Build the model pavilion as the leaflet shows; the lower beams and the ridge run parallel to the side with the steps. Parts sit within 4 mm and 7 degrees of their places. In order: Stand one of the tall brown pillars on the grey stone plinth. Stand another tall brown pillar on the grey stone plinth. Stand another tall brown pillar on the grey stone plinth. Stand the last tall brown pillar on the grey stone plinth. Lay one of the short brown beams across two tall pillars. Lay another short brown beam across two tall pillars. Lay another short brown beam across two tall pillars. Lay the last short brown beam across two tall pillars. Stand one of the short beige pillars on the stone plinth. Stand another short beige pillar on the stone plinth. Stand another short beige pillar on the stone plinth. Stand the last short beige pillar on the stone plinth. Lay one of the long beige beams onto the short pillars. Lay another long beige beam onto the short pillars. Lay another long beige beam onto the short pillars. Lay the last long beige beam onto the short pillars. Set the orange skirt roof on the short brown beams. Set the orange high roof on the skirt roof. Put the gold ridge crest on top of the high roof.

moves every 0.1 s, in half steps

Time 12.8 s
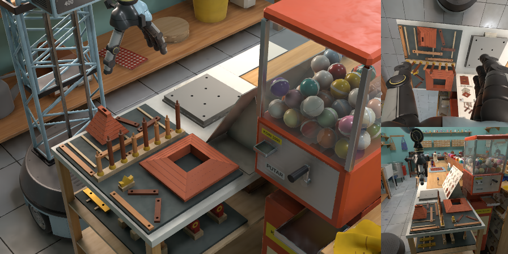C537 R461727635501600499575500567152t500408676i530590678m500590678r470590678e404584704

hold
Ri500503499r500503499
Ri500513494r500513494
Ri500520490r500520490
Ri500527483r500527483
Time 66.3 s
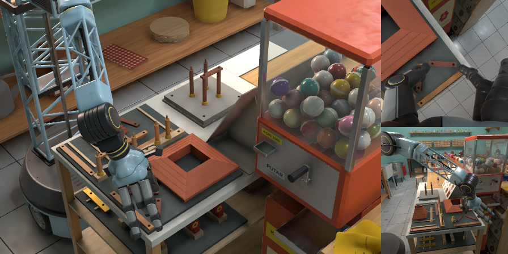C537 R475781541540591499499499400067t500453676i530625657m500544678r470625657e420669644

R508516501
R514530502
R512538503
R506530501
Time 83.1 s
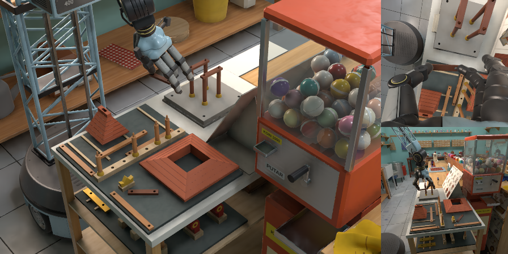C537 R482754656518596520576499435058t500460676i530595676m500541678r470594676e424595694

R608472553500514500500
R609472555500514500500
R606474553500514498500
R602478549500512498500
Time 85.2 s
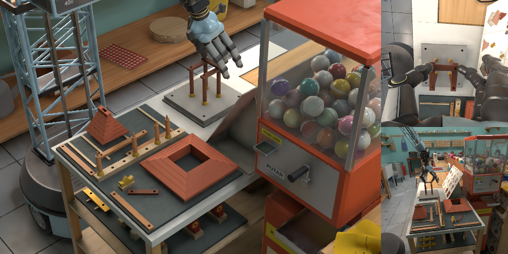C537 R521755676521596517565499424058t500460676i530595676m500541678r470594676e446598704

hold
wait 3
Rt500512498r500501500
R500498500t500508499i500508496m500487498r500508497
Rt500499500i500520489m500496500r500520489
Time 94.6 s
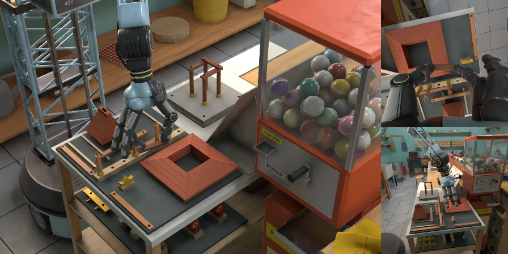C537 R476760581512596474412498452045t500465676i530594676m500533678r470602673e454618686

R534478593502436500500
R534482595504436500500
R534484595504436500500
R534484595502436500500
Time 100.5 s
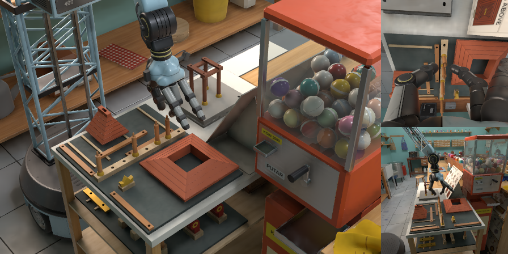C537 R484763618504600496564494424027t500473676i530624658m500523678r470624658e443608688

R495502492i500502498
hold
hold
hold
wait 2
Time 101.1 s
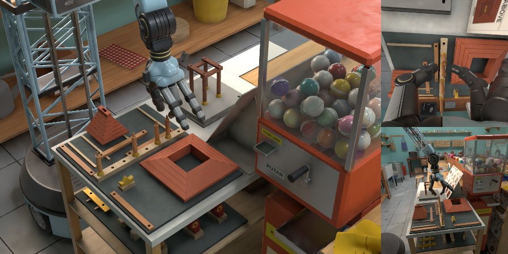C537 R484763617504600495564494424028t500473676i530625657m500524678r470625657e443608688

R502522496t500501500m500498500
R502542496t500504499i500497503m500494498r500497503
R502550496t500501500i500499500m500499500r500500501
R500538498t500501500
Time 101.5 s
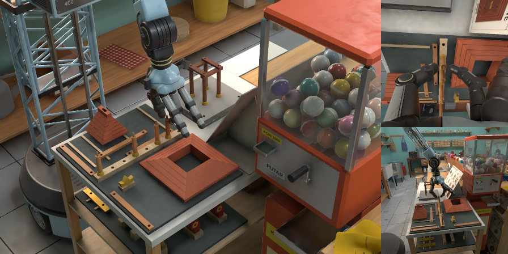C537 R484770616504600495564494424022t500475675i530624658m500520677r470624658e445612685

R498520502i500501499r500501499
Ri500503497
R500500500i500503497m500501500
R500500500i500505496
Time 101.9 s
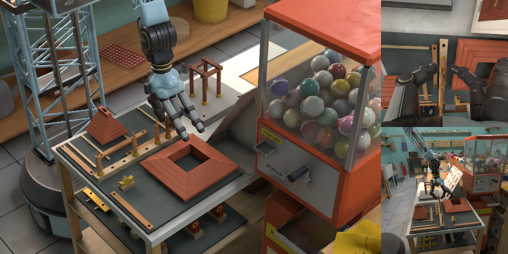C537 R484773617504600495564493424024t500475676i530620661m500523678r470623658e445614684

Rt500501500i500504496m500498500
R500502500t500504500m500495500
R500502500t500504500
Rt500504500m500495500
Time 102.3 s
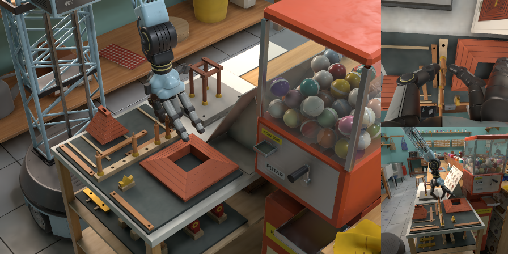C537 R484773617504600495564493424017t500478676i530620661m500519678r470623658e445614683

Rt500504500m500495500
Rt500504500m500495500
Rt500504500m500495500
Rt500502499m500495498r500501499
R500498500t500509496i500502498m500485493r500498501
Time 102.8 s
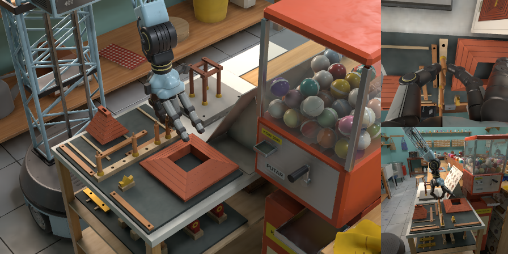C537 R484773617504600495564493424011t500481676i530620661m500515679r470623659e445614683

R500484500t500516493i500498502m500475487r500495504
R502464502500502500500t500518492i500495504m500473486r500492506
R509438511500504500500i500494505r500494505
R525422523500508500500i500493505r500496503
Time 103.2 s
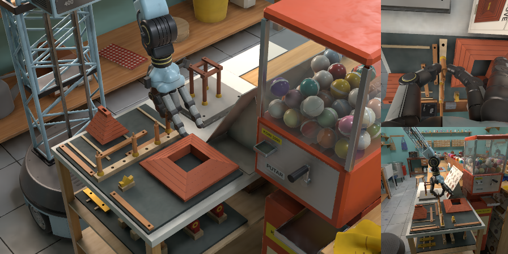C537 R485766617504600495563493423008t500482675i530615666m500513677r470611668e444610687

R553426546500518502500r500498501
R580442568500530502500i500497502
R595466582500536502500r500498501
R600480588500538500500i500501499r500495503
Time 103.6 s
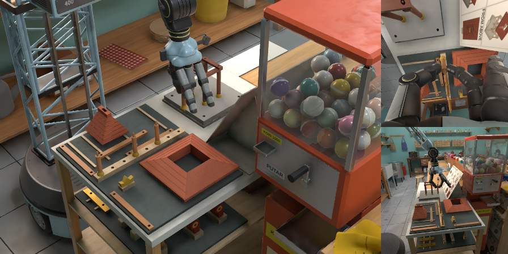C537 R500753630503600494547493412008t500482675i530606671m500513677r470608670e451603702

R598488588500538500500
R600490588500538500500r500495503
R600492588500538502500
R600494586500538502500e565516575
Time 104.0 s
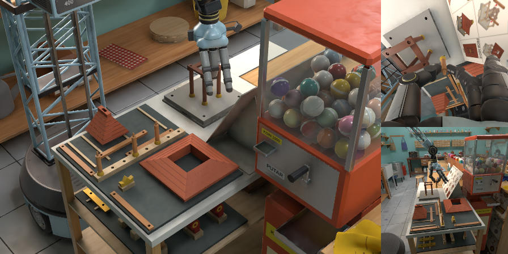C537 R518751647502600494524494403008t500482675i530603673m500513677r470603673e464603718

R598502586500536500500r500498501e562522572
R593512580500534498500
R571534565500526500500
R551550543500516500500r500498501
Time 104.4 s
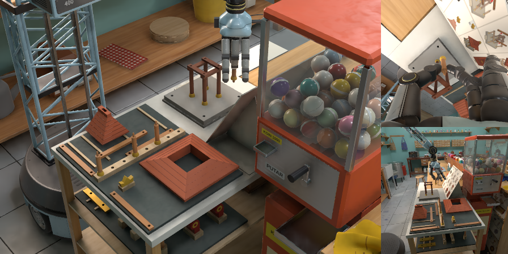C537 R540754666499600494496494400008t500482675i530603674m500513677r470601674e477609731

R527550523500508500500
R509536507
R500520502500500498500
R498510500
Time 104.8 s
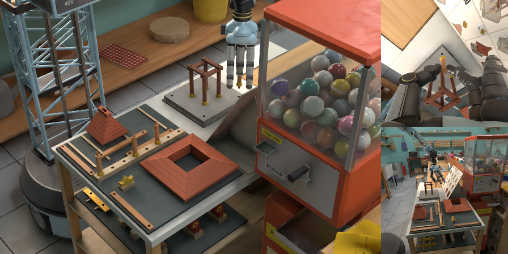C537 R543762669499600494492494401008t500482675i530603674m500513677r470600674e482615731

hold
hold
hold
hold
hold
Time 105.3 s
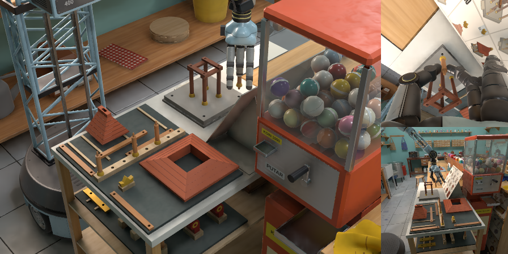C537 R543763669499600494492494401008t500482675i530603674m500513677r470600674e482615731

R500514500
R500528502498500500500
R500536502
R500532502498500498500
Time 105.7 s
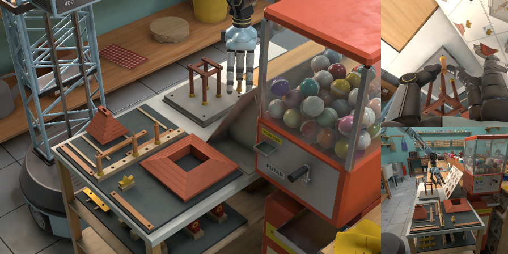C537 R543769670499600493492493401008t500482675i530603674m500513677r470600674e484617731

R500526500
R500522500
R500512500
hold
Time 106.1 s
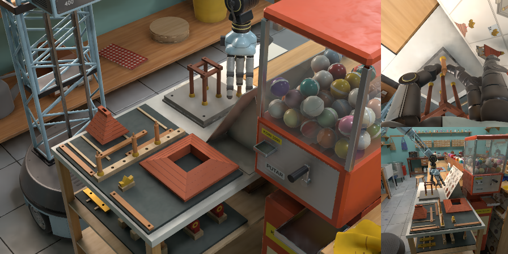C537 R543773670500600493492493401008t500482675i530603674m500513677r470600674e486620730

hold
hold
R500506500t500513495i500504498m500480491r500499500
R500512500t500504498i500502499m500493497
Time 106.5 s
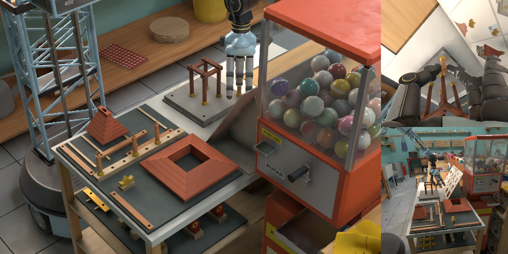C537 R543773670500600492492493401008t500482675i530603673m500513677r470599675e486620730

R500510500t500499500i500499500m500501500r500501500
Ri500498501r500501500
Rt500499500
Rt500499500i500497502m500500499
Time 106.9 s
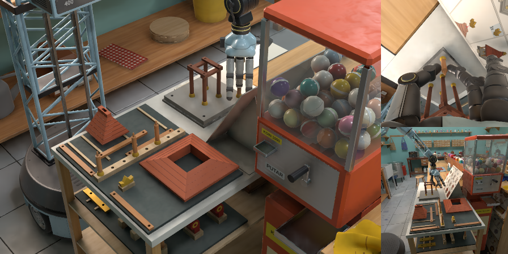C537 R543774670500600493492493401012t500480675i530603673m500515678r470600675e486620730

Rt500497500i500501500m500503500r500503498
Rt500496500i500502499m500505500
R500496498t500498500i500504498m500502500
R500478498t500495500i500509494m500505500r500511493
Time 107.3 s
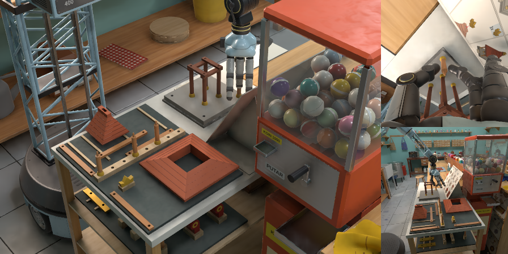C537 R543774670500600493492493401018t500477675i530604673m500519677r470603673e486620729

R498454498i500515489m500505500r500515490
R493424495t500497501i500512491r500515489
R482404486i500508494r500512491
R458406464i500513489r500508493
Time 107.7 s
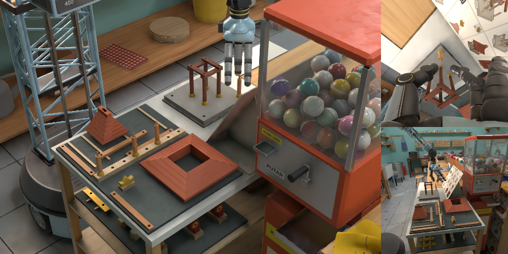C537 R541757667500600492492492401027t500474676i530613667m500524678r470622660e480612732

R433424443i500512490r500505496
R415456423502502502500m500501501
R409482417i500505496r500504496
R404502416i500505496r500502498
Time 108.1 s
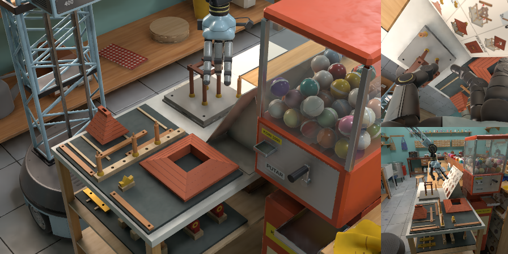C537 R523749651500600493491493401028t500474676i530622659m500525678r470623658e469604725

R404510416
R402516416i500502498r500503497
R402518416
R404516416
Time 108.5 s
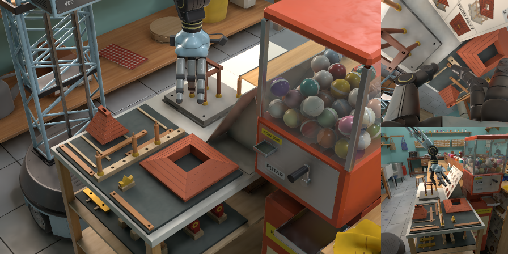C537 R502752633499600493492493401028t500474676i530623659m500525678r470622659e461604713

R404516416502500500500
R407516418
R411520421
R425526436
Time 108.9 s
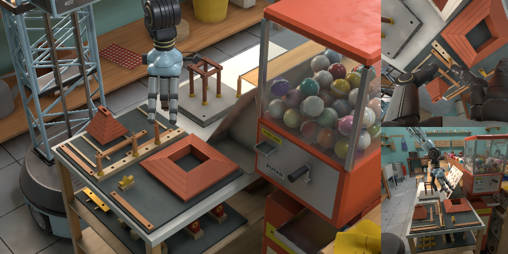C537 R483756616500600494492494401028t500474676i530623659m500525678r470622659e453606699

R442530450
R466530469
R482528486
R494518497
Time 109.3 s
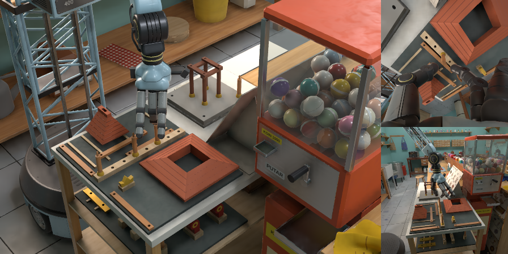C537 R476762610499600494492494401028t500474676i530623659m500525678r470622659e451611691

R498506498
hold
hold
hold
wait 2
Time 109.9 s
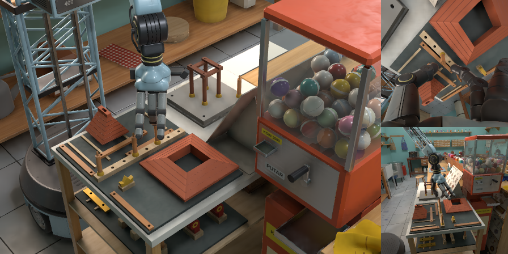C537 R476763610499600494491494401028t500474676i530623659m500525678r470622659e451611691

R500514500t500501500m500498500
R500528502
R498540502
R498540502
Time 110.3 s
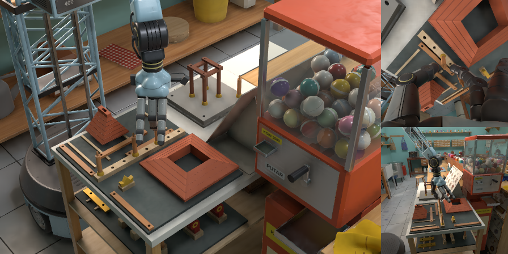C537 R476769610499600494491494401025t500474676i530623659m500523678r470622659e452614689

R500532500
R502524500
R500512500
hold
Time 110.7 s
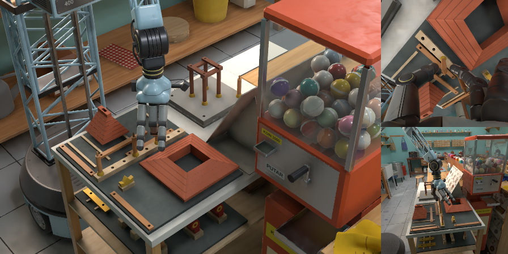C537 R476773610499600494491494401025t500475676i530623659m500523678r470622659e453617687

hold
hold
R500502500t500502500i500502498m500497500r500502498
R500502500t500505500m500494500
Rt500505500
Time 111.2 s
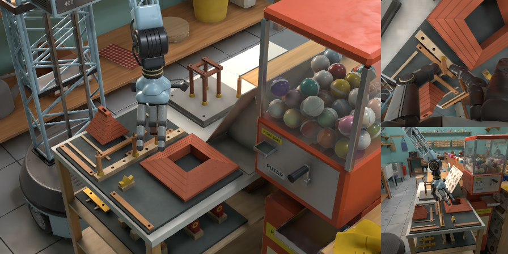C537 R476774610500600494491494401021t500476676i530622659m500520678r470622660e453617687

Rt500505500m500494500
Rt500505500m500494500
R500500500t500505500m500494500
Rt500501500m500497499
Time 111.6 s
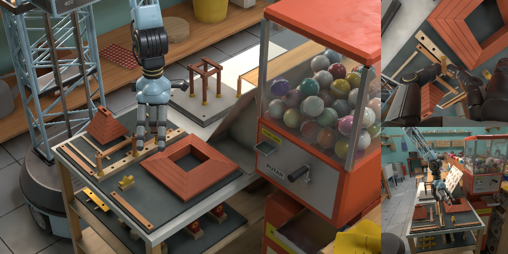C537 R476773610500600494491494401011t500481676i530622659m500515679r470621660e453617686

R500498500t500507497i500501499m500487494r500501499
R500484500t500514493i500497502m500477488r500498502
R504468504500504500500t500519491i500493505m500471485r500494505
R522462522500514500500i500492506m500472486r500492506e520480538
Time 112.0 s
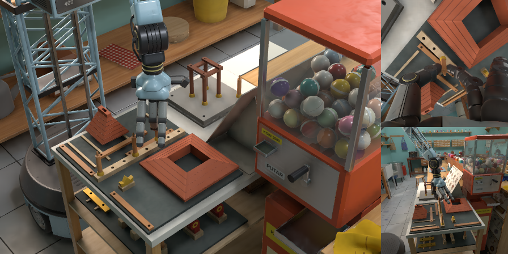C537 R477769611500600494489494401007t500483675i530613667m500513678r470618663e453615688

R547468541500526500500i500495503r500492506
R562478554500544502500i500498501r500493505
R567486559500558502500r500493504
R569492561500564500500
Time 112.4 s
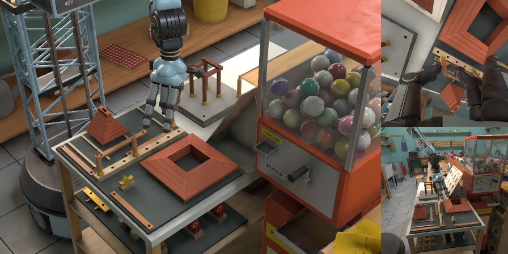C537 R490765622497600495456494411007t500483675i530604673m500513678r470607670e463613701

R569494561498566500500i500504497r500495503
R569494561500566502500r500493504
R569494561500564502500
R565494557500558500500
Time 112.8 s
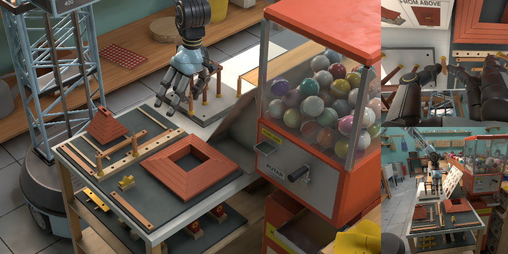C537 R504764635495600496419494441007t500483675i530602674m500513678r470600674e476616716

R558492552500548500500
R544494537500530500500r500498501
R531498525500512500500
R515500512
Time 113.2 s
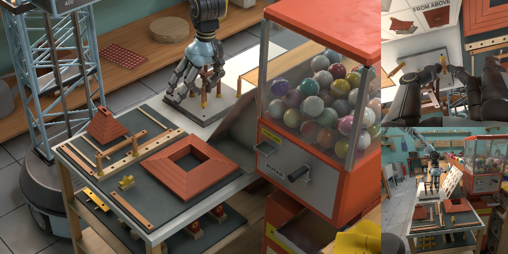C537 R513763643494600497410494458007t500483675i530602674m500513678r470599675e482617725

R505498506500500500500
hold
hold
hold
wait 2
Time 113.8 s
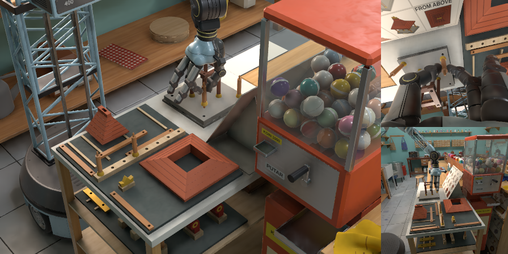C537 R513762643494600497410494458007t500483675i530602674m500513678r470599675e482617725

R500516500
R500532500
R500540500
R500536502498500500500
